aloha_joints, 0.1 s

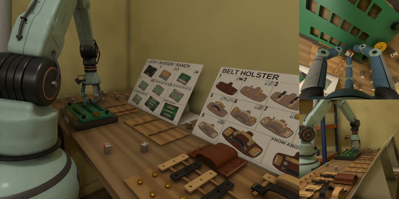R joints -54 26 109 -13 43 -26, 263 365 62, 0 -6 -100, 2 100 -6, 25, tips 0 -18 146, 18 10 147, -18 11 146. Torso joints 259. Base. Camera -66 -531 337, 59 76 -27, 80 -60 3
[-0.935, 0.454, 1.897, -0.230, 0.756, -0.447, 0.17, 0.000, -0.018, 0.146, 0.018, 0.010, 0.147, -0.018, 0.011, 0.146, 0.259, 0.000, 0.000, 0.000]

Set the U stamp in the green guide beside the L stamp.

[-0.935, 0.455, 1.897, -0.231, 0.757, -0.447, 0.18, 0.000, -0.021, 0.146, 0.018, 0.010, 0.146, -0.019, 0.011, 0.146, 0.259, 0.000, 0.000, 0.000]
